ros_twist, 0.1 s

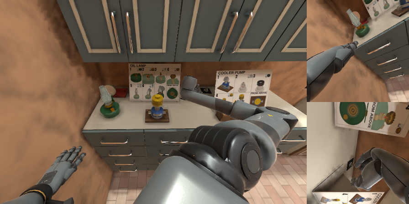R 235 -757 147, -59 -60 -54, 78 -60 -18, 34, tips 17 21 123, 26 72 125, 6 71 124, -13 40 67. L 415 34 103, 12 -6 -99, -82 56 -13, 29, tips 58 -103 74, 34 -145 95, 6 -153 102, -22 -144 97. Base. Head -52 41. Camera 102 -66 591, 47 -59 -66, -78 -62 0

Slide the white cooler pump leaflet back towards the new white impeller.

right_twist: {linear: {x: -0.124, y: -0.152, z: 0.041}, angular: {x: 0.20, y: 0.79, z: -0.03}}
right_gripper: {position: 0.034}
right_thumb: {thumb_x: 0.000, thumb_y: 0.000, thumb_z: 0.000}
right_index: {index_x: 0.000, index_y: 0.000, index_z: 0.000}
right_middle: {middle_x: 0.000, middle_y: 0.000, middle_z: 0.000}
right_ring: {ring_x: 0.000, ring_y: 0.000, ring_z: 0.000}
left_twist: {linear: {x: 0.000, y: 0.000, z: 0.000}, angular: {x: 0.00, y: 0.00, z: 0.00}}
left_gripper: {position: 0.029}
left_thumb: {thumb_x: 0.000, thumb_y: 0.000, thumb_z: 0.000}
left_index: {index_x: 0.000, index_y: 0.000, index_z: 0.000}
left_middle: {middle_x: 0.000, middle_y: 0.000, middle_z: 0.000}
left_ring: {ring_x: 0.000, ring_y: 0.000, ring_z: 0.000}
cmd_vel: {linear: {x: 0.000, y: 0.000}, angular: {z: 0.00}}
head: {pan: 0.00, tilt: 0.00}
